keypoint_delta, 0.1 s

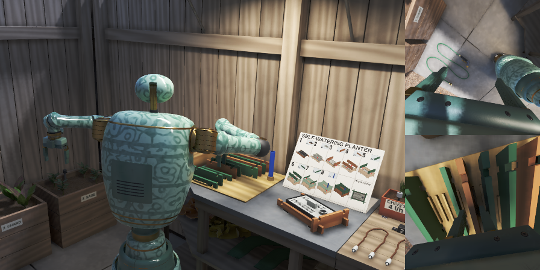R 125 743 1916, 1 100 -1, 64 0 77, 32. L -736 713 1828, 0 100 0, 96 0 -27, 110. Base. Camera 813, 1 29 96, 100 -3 0

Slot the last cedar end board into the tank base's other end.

R500501500521499525480499476 L500500500
